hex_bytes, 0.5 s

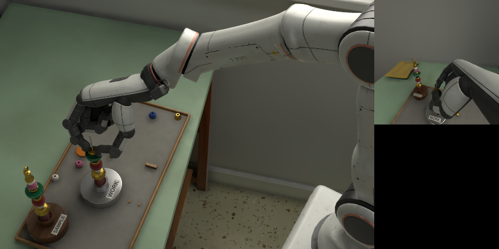R -192 977 651, -29 81 -51, -93 -10 36, 4, tips 25 47 155, 26 80 158, 9 64 92, -15 60 81, -31 58 74. Base. Camera 1144, 0 80 59, 100 0 0

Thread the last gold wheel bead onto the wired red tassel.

7F57FE80E800800800EA37F97658217E88B08128007E584C8117E2835803800826800800800
